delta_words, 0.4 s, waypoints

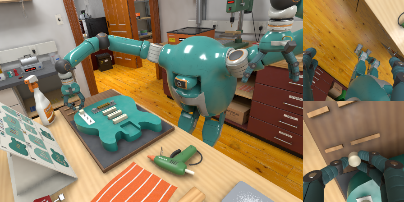R -465 476 883, -1 100 1, 92 0 40, 13, tips 0 -16 145, 12 16 146, -12 13 146. L 360 263 570, 0 100 0, -99 1 13, 126, tips 0 75 145, 12 -74 147, -12 -74 147. Base. Camera 1397, -5 48 88, 99 11 0

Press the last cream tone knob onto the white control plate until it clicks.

R right 36 up 61 near 52 ccw 9 close 13t500514494i500489496m500490496 L right 0 B500500500
